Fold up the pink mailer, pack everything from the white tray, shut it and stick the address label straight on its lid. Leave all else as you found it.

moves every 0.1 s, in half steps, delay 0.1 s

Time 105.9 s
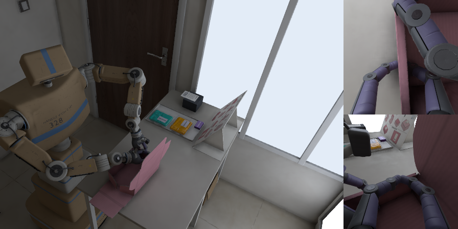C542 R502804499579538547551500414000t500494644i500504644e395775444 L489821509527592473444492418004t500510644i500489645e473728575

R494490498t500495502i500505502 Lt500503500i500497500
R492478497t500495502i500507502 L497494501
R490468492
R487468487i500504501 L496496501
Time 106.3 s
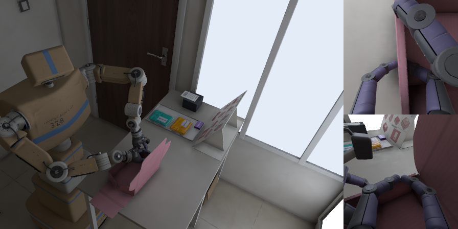C542 R501800498579540547551500414003t500489646i500509646e395773441 L489821509527592472444492418012t500514645i500486645e473727575

R487474483e497486478
R489484490500500500500 Lt500499499i500501499
hold
hold
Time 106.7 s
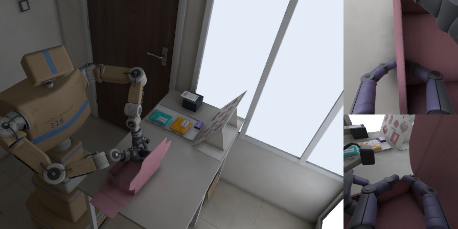C542 R500797495579541547551500414005t500489646i500511646e394772438 L489820509527592472444492418013t500514644i500485645e473727575

Li500502499
Lt500498499
Li500503499
R497496497
R495496496
Li500503499
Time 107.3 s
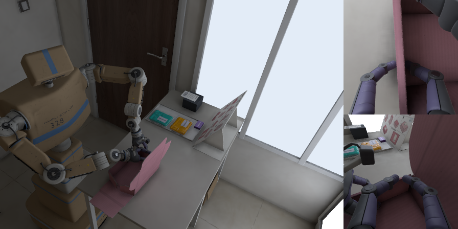C542 R500797495579541547551500414005t500489646i500511646e394772438 L489821509527592472444492418012t500514644i500485645e473727575

R496498499
Li500504499
hold
R499500502t500504500i500496500 Lt500496499i500509497
R501506509 Lt500490497i500518493
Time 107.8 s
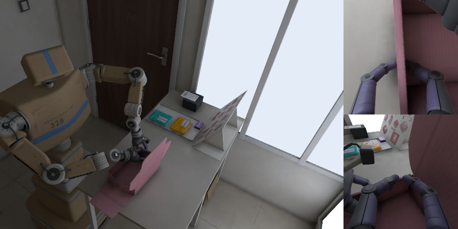C542 R500797495579541547551500414005t500489646i500511646e394772438 L489821509527592472444492418011t500514644i500486645e473727575

R504510514t500505500i500495500 Lt500489496i500518492
R506514515t500502500i500498500 Lt500489496i500516493
R505514510t500507497i500489495
R500510506t500518490i500473484 Lt500489496
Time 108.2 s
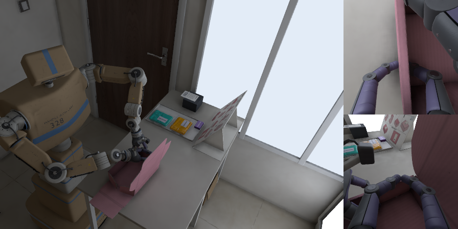C542 R501800498578541547551500414000t500493646i500508647e395773441 L489821509527592472444492418004t500511644i500490644e473727575

R497508501t500523486i500466478 Li500516493
Rt500517491i500475486 Lt500489495
R496502501t500509495i500485492
Rt500502499i500496498
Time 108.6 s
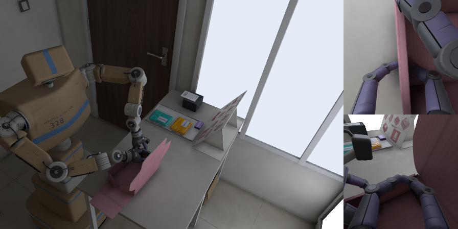C542 R502802498579541547551500414000t500495645i500505646e395773442 L489821509527592472444492418004t500511644i500490644e473727575

R498498499t500500499i500499499
Rt500500499
hold
R497496501496500505500 Lt500492497i500513495
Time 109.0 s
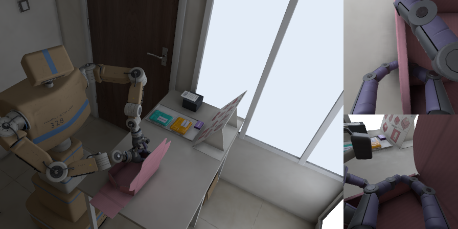C542 R502802498579541547551500414000t500493645i500507646e395773442 L489821509527592472444492418004t500511644i500490644e473727575

R497496501490500518500 Lt500494498i500509497
R500496500482500528500 Lt500496499i500507498
R499494502480500534500 Li500506498
R497494501484500528500 Lt500497499i500505499
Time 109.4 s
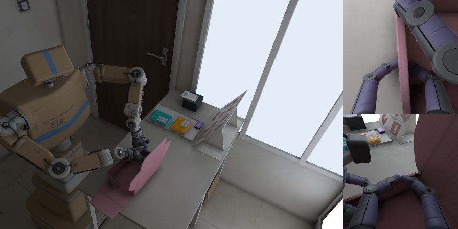C542 R502802498572555543551500414000t500492645i500506646e402763446 L489821509527592472444492418005t500511645i500489645e473727575

R496496501491500516500 Li500504499
Rt500502499 Lt500498499i500503499
Ri500497499
R496496499t500505498i500493497 Li500502499
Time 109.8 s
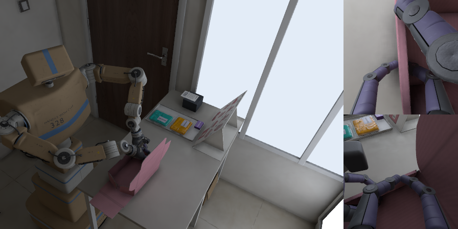C542 R502802498566564539551500414000t500492645i500506646e404759450 L489821509527592472444492418006t500512645i500489646e473727575

Rt500508497i500489495 Lt500497499i500503499
Rt500508497i500489495
R496496499t500508497i500489495
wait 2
R494506498t500505498i500493497
R494516498t500501499i500497499 L498500499
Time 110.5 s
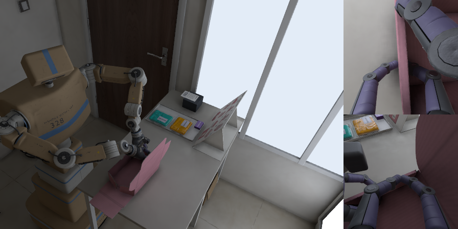C542 R502802498566564539551500414000t500494645i500506646e404759450 L489820509527592472444492418006t500512645i500489646e473727575

R494522498t500501500
R494530498t500504499i500492497
R494538498t500507498i500488495
R495542496
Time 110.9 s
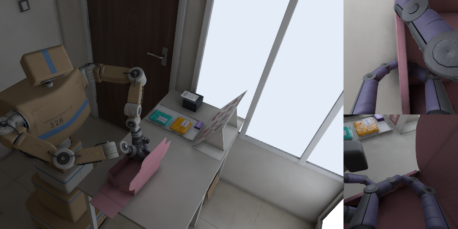C542 R502803499567562540551500414000t500495644i500507646e404760450 L489821509527592472444492418006t500511645i500488646e473728575

R493544496 Li500504499
Lt500497499i500506499
Rt500507498i500487495 Lt500496498i500507498
R500500500500500500500 Lt500495498
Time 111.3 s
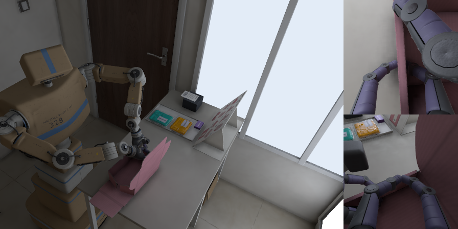C542 R502803499568561541551501414000t500495644i500507646e403761450 L489821509527592473444492418006t500511645i500488646e473728575

Li500507497
L500498500
hold
hold
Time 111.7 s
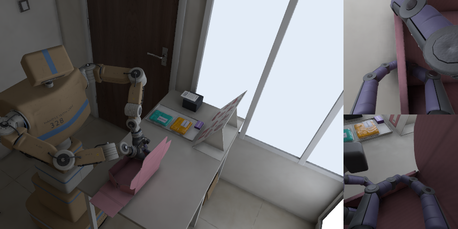C542 R503803499568561541551501414000t500494645i500506646e403761449 L489821509526592472444492418005t500511644i500489645e473728575

R491502501496500505500
R490504499493500508500t500507497i500490495
R491510501t500506498i500490496
R491518501t500505498i500491496
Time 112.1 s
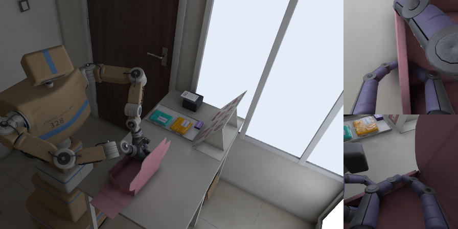C542 R502803498566564539551500414000t500495645i500507646e404759450 L489821509527592472444492418005t500511645i500489645e473728575

R491526501
R492532499 Lt500498499i500503499
R492536499t500504498 Lt500499500i500501500
R492540499i500491497
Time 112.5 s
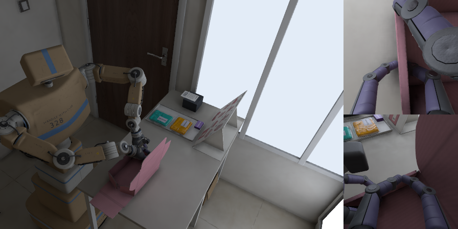C542 R502803499568562540551500414000t500495645i500507646e404760450 L489821509527592472444492418006t500511645i500488646e473728575

Li500502500
hold
Lt500498499
Li500503499
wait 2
Lt500495498i500508497
Lt500491496i500513495
L498500499505500497500t500490496i500515494
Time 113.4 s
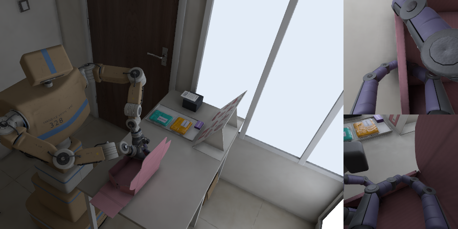C542 R502803499568561540551500414000t500495645i500507646e404761450 L489821509527592473444492418005t500510645i500489646e473728575

L498502499511500493500i500515494
L498504499511500491500t500489495i500516493
L498504499511500493500t500487494i500520491
L498506499510500495500t500485492i500524488
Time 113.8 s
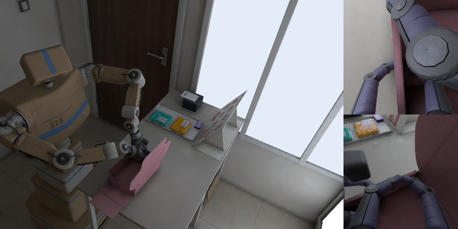C542 R502803499568561540551500414000t500495645i500507646e404761450 L489821509531593479444501417004t500509644i500489646e471727569

L498506499510500495500t500483491i500527485
L499506502t500481490i500530483
L499506502t500480489i500534480
hold
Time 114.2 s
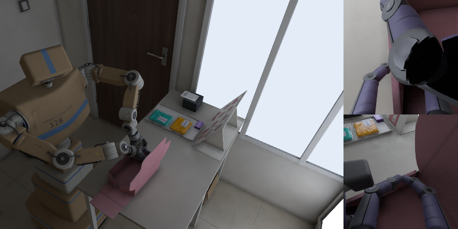C542 R502803499568561540551500414000t500495645i500507646e404761450 L489821509534593483444505417003t500508643i500489646e470727565

hold
R492540499t500511495i500480491 L499508502t500475485i500540472
R492542499t500521488i500467479 L499510502t500474483i500542470
Rt500529481i500457467 L499514502
Rt500529480 L499518504
L501520504
L501522504
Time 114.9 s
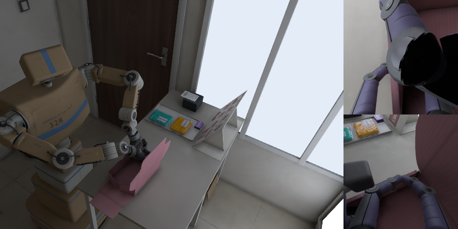C542 R502803499568561540551500414000t500496644i500506645e404761450 L489822508534592483444505417002t500507642i500488645e470727565

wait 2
R492540499t500526483i500461472 L501516504499500502500t500487494i500525488
Rt500514492i500476487 L501508504499500504500t500501500i500501500
R492538499t500499500i500497499 L501504504496502505500t500502500i500498500
R492536499t500493502i500505502 L501500504494502506500t500504500i500496500
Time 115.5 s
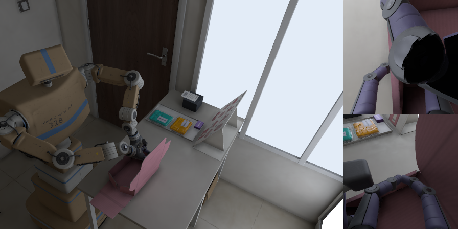C542 R502803499568561540551500414000t500495644i500506645e404761450 L489821509533593482444504417004t500509643i500488646e471727567

R492534499t500492502i500506502 L501496504492500506500i500497500
R490532499t500491503i500506503 L501494504492500506500
R490526499t500490504i500506503 L499494502492500506500t500501500
R489518501t500489504i500506503 L499494502492500504500i500499500
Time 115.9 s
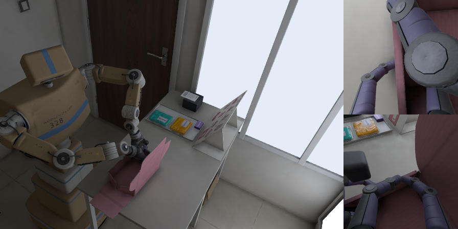C542 R502803498568562540551500414000t500494643i500508645e404761450 L489821509529593477444497417011t500513643i500485646e472728572

R489506501t500488505i500507503 L499496502492500504500
R489496501t500487505i500507503 L497498503495500503500
R490484499503500492500t500490504i500504502 L497498503497500501500t500499499
R489476496511500480500t500494502i500498500
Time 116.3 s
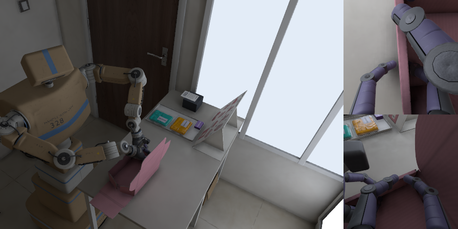C542 R502802498567563539551500414014t500484648i500515648e403761448 L490821509527592473444492418013t500513643i500484646e473728575

R485474487515500475500t500504499i500496499
R485476482514498477500t500507498e464538456
R489486488509498484500t500507498i500498499e478520472
R493494496 Lt500498499
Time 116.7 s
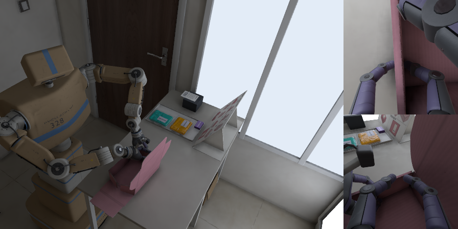C542 R500797496575549544551500414010t500486647i500512647e397769440 L489821509527592473444492418014t500513643i500482646e473728575

Rt500502499 Li500502499
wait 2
Lt500498500
R497500501 Li500502500
Lt500498500i500503500
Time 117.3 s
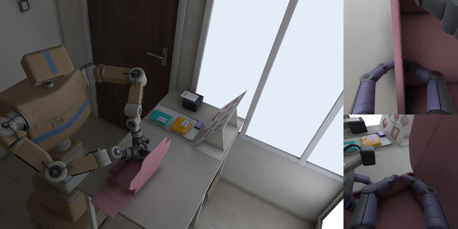C542 R500797496576547545551500414006t500489646i500511647e396769439 L490821509527592473444492418013t500513643i500483646e473728575

hold
Li500503499
hold
hold
R501500504496500507500t500505500i500494500 Li500503499
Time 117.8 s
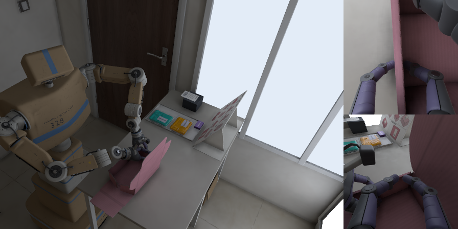C542 R500798496576547545551500414006t500489646i500511647e396769439 L490821509527592473444492418012t500512643i500483646e473728575

R505504510491500514500 Lt500498499
R509508516489500521500t500505500
R511510518486500523500t500503499i500495498
R505514516488502517500t500513493i500480489 Lt500498499
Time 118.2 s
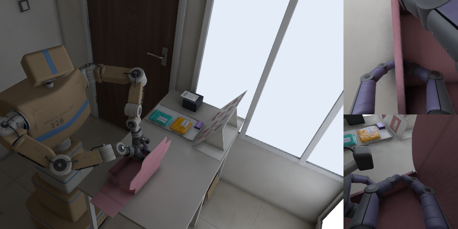C542 R502800499568560541552500414000t500493646i500507647e403761448 L490821509527592473444492418012t500512642i500483646e473728575

R499518508492502510500t500517491i500474485
R497520501t500510495i500484492 L499496497499500497500
R497518501499500502500t500502499i500495498 L501496496497500495500
R496522501t500513493i500480489 L506494494495500490500
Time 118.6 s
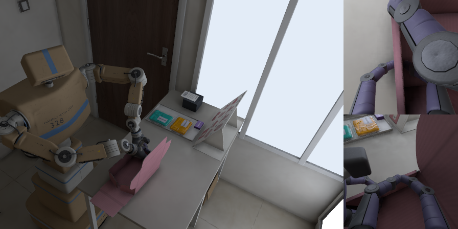C542 R503803500566564539551500414000t500494645i500505646e405759452 L490821509528592472444492418011t500511642i500483646e473728575

Rt500524485i500464475 L513492492492498485500t500499499
R494522498t500530480i500457466 L518492489489498482500t500499499
L518492489489498477500
L520492490489498475500
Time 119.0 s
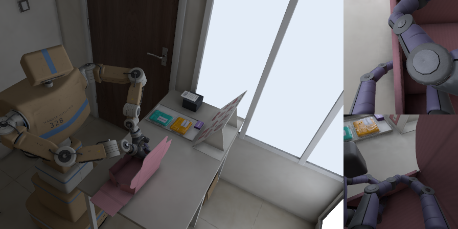C542 R503803500567563539551500414000t500495645i500505645e405759452 L493819507540585466444494417011t500511642i500484646e473729576

L520492490489498475500i500503499
L515496492491500482500
L508502494493500489500
L503510497497500495500
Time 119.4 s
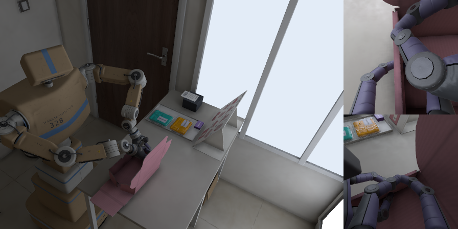C542 R503803500567563539551500414000t500495645i500505645e405759452 L497819505551577461444496417009t500511641i500485645e473731575

L500512500499500497500
L500510500i500501500
L499508502
hold
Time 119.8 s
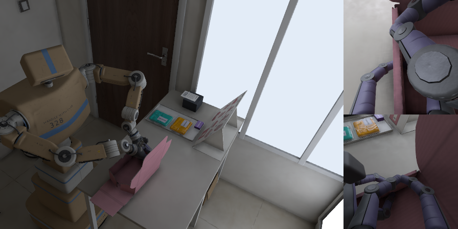C542 R503803500567563539551500414000t500495645i500505645e405759452 L497821505552576461444496417009t500511641i500485645e474733575

Li500500499
Li500499500
hold
Lt500508504i500502501
R494516498 L499498502499500497500t500509504
R495510496 L499496502497500495500t500508504
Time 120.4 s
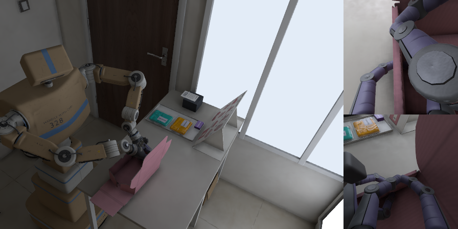C542 R503803500567563539551500414000t500495645i500505645e405759452 L497821505552577461444496417013t500514643i500485646e474733575

R495506496 L499494504496500492500i500504501
R494502498 L499494504494500492500t500501501
R494502498 L499496504i500505500
Li500506500
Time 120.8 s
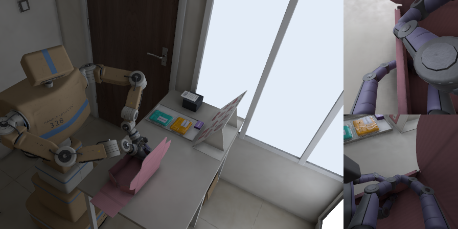C542 R503803500566564539551500414000t500495645i500504645e405758452 L498820505555573460444496417017t500521646i500488647e474734576

Li500506500
Lt500492497i500509496
Lt500479491i500526484
Lt500468484i500540470
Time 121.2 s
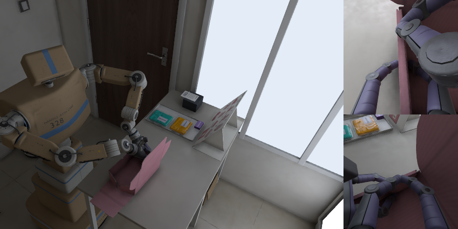C542 R502803500566565539551500414000t500495645i500504645e405758452 L498820506555573460444496417011t500519646i500491647e474734576

Lt500472484i500542466
Lt500473485
Lt500476487i500538472
Lt500481491i500532479
Lt500485494i500527484
Lt500488495i500524487
Lt500489496i500521489
